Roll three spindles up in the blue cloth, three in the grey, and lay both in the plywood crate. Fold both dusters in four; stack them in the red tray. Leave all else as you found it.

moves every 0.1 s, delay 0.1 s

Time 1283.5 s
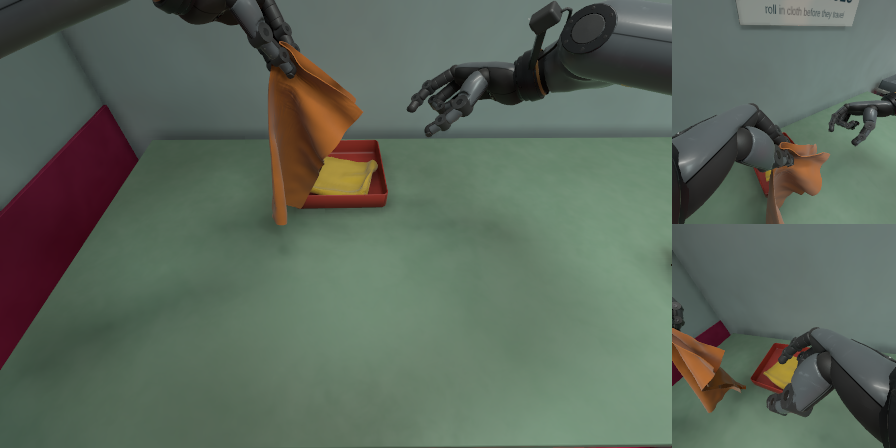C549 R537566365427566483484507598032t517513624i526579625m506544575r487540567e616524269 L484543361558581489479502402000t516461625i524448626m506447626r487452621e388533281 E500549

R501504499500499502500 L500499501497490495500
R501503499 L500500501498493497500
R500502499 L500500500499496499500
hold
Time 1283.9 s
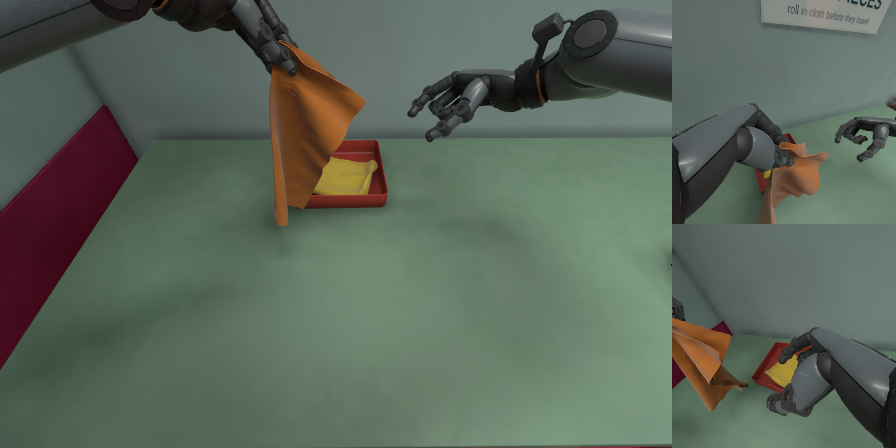C549 R537568365425564482482507598032t517513624i526579625m506544575r487540567e617526269 L484543362564577494491500400000t516461625i524448626m506447626r487452621e387533279 E500549

hold
R500500500 L499500500
hold
hold
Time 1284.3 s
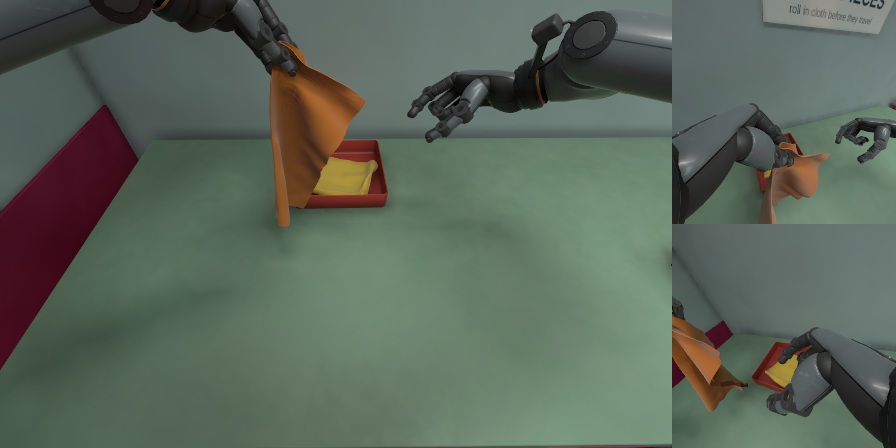C549 R537568365426564482482507598032t517513624i526579625m506544575r487540567e617526269 L484543361564577495492500400000t516461625i524448626m506447626r487452621e387533279 E500549

hold
hold
Ri500501501
Rt500495501i501506502m500500508r500500503
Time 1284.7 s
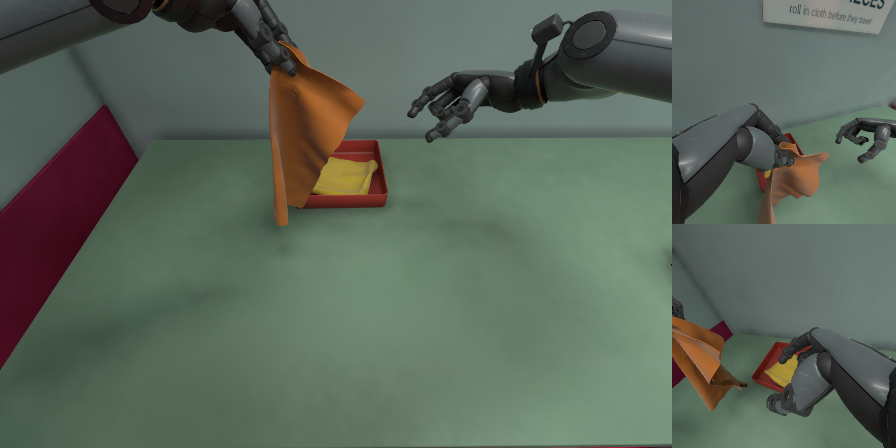C549 R537568365426564482482507598032t517513624i526579625m506544575r487540567e617526269 L483543361564577495492500400000t516461625i524448626m506447626r487452621e387533279 E500549

Rt500486501i501515501m500508528r500499519
Rt500479499i502522499m500535545r499521546
Rt500480497i502519497m500557538r496555550
Rm500553519r495560532
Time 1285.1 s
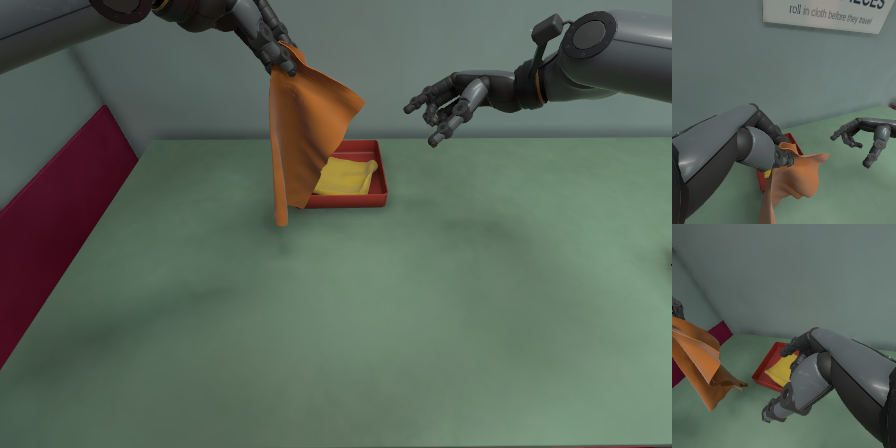C549 R537568365426564482482507598069t516496624i528599625m506564615r487548604e617526269 L483543361564577495492500400000t516461625i524448626m506447626r487452621e387533279 E500549

Rm500526503r496545507
Rm500512500r498520498
Rm500505500r499509498
hold
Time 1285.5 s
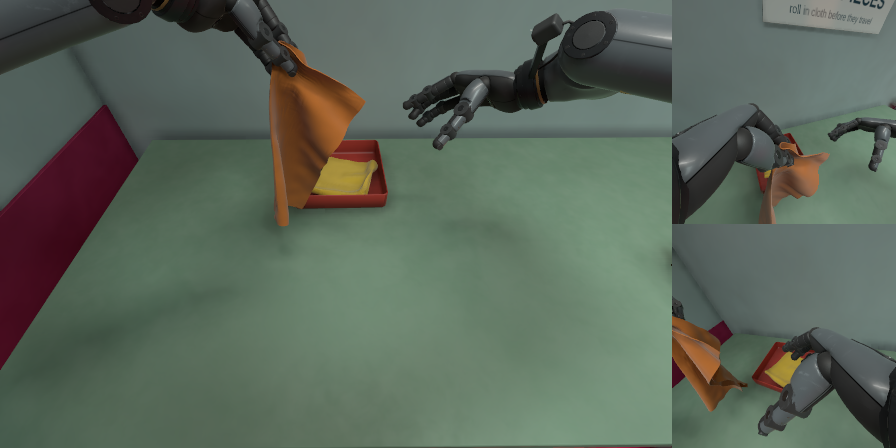C549 R537568365426564482482507598096t516488622i529606624m506605625r482605622e617526269 L484543361564577495492500400000t516461625i524448626m506447626r487452621e387533279 E500549

hold
hold
hold
hold
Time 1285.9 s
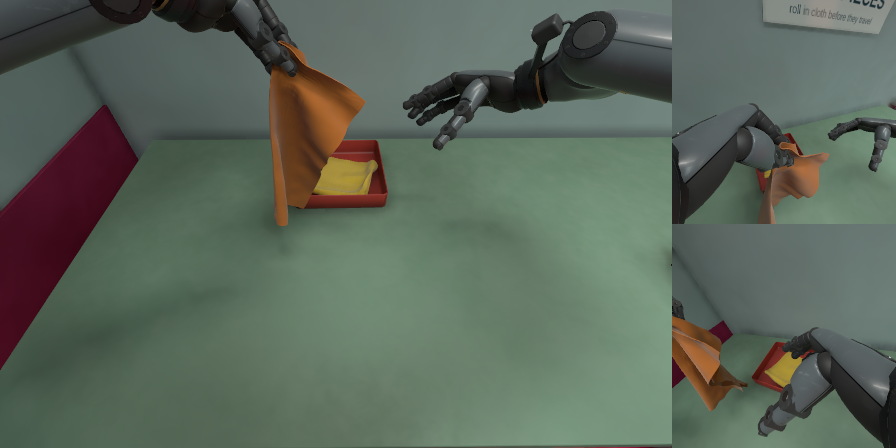C549 R537568365426564482482507598096t516487622i529606624m506607625r482607621e617526269 L484543361564577495492500400000t516461625i524448626m506447626r487452621e387533279 E500549

hold
hold
hold
hold
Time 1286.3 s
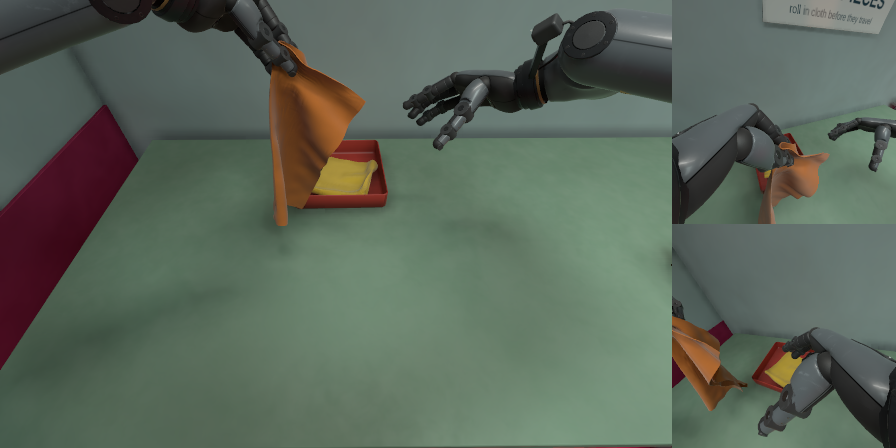C549 R537568365426564482482507598096t516487622i529606624m506607625r482607621e617526269 L484543361564577495492500400000t516461625i524448626m506447626r487452621e387533279 E500549

hold
hold
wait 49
L500500500502500499500
L500500500503500500500
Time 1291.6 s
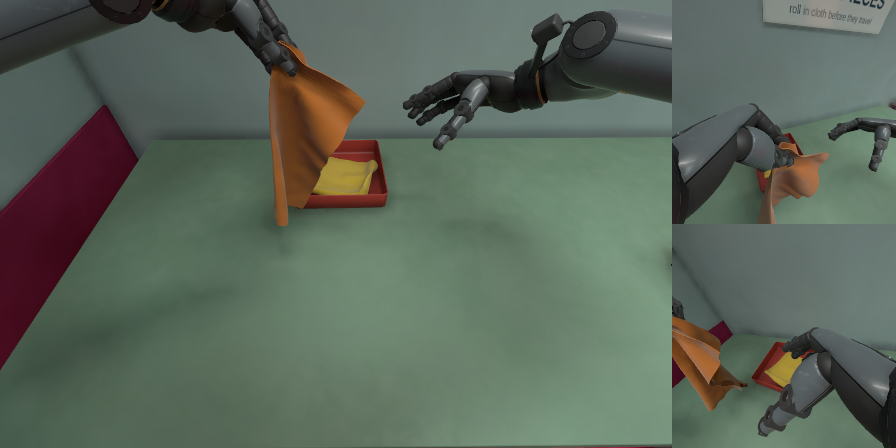C549 R537568365426564482482507598096t516487622i529606624m506607625r482607621e617526269 L484543361564577495492500400000t516461625i524448626m506447626r487452621e387533279 E500549

L500499499506499500500
L501499499509499500500
L500500499511499500500
L499500499513499501500
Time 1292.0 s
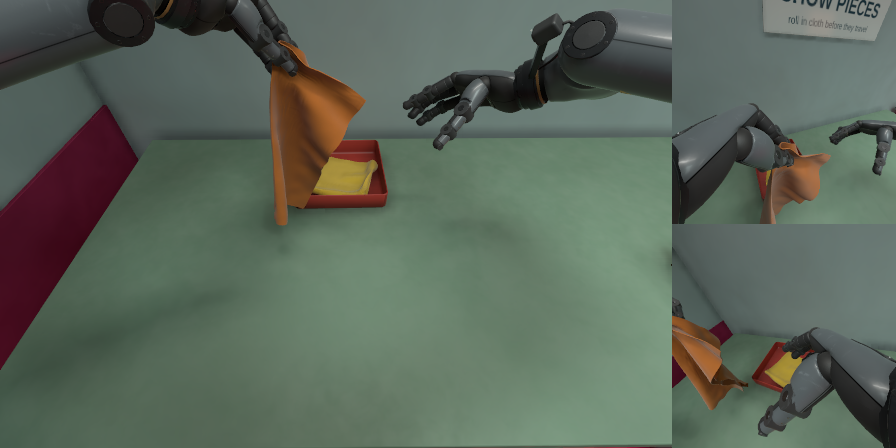C549 R537568365426564482482507598096t516487622i529606624m506607625r482607621e617526269 L484543362564577502493509401000t516461625i524448625m506447626r487452621e385533277 E500549

L500501499513499501500e494500490
L500501499513500500500
L500500499513500500500
L500500500513499500500
